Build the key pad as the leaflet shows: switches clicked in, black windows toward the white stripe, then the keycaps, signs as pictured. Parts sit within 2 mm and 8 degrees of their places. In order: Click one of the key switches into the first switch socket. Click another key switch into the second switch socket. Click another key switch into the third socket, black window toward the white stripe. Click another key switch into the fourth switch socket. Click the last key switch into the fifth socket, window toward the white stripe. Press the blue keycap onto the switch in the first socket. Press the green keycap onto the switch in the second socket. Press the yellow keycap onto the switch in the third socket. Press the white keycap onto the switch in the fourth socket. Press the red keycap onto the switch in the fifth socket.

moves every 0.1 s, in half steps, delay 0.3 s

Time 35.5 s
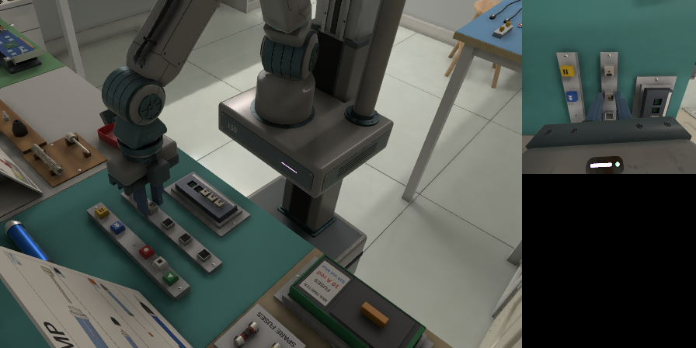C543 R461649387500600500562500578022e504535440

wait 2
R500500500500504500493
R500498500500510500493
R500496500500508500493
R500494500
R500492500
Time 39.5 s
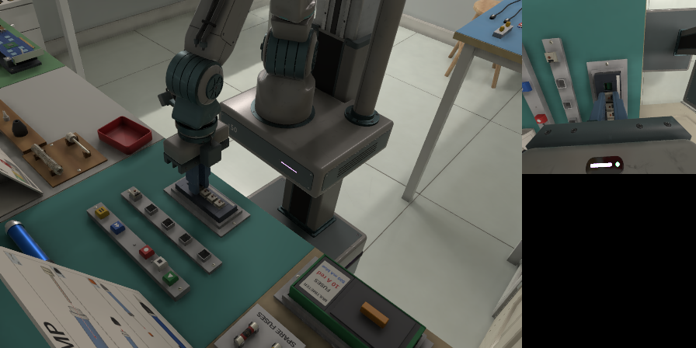C543 R481647398500600500568500573013e515527453

hold
hold
hold
R499502501
R499506501500500500510
R499506501500500500509
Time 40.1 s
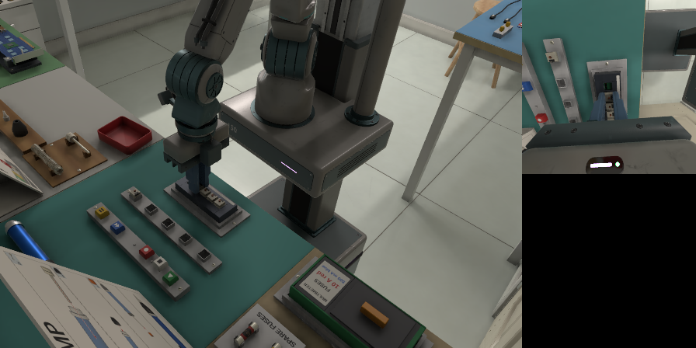C543 R481646398500600500568500573013e515527454

R500502500
hold
hold
hold
R500496500
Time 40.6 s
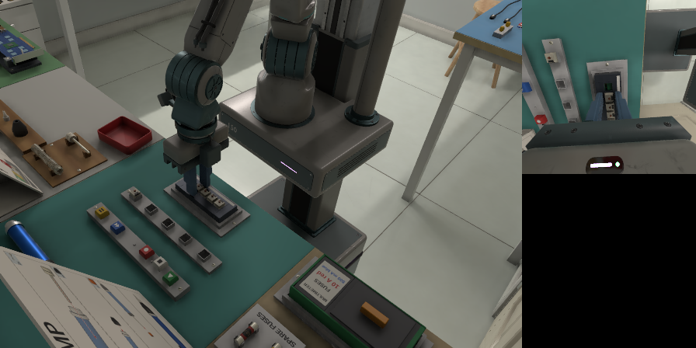C543 R481647398500600500568500573022e514527453

R500490500
R500484500
R499482501500498500500
R490480501500486500500
R480480499500470500500
R462484496500446500500
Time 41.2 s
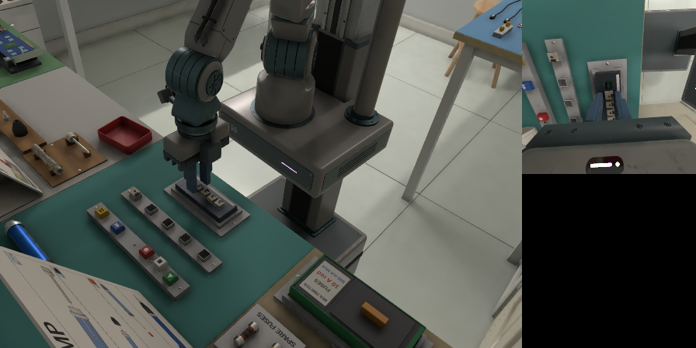C543 R481645398500600500568500573022e515527454

R447488494500424500500
R438492493500412500500
R440494492500410500500
R440498492500410500500
R441502494501410501500
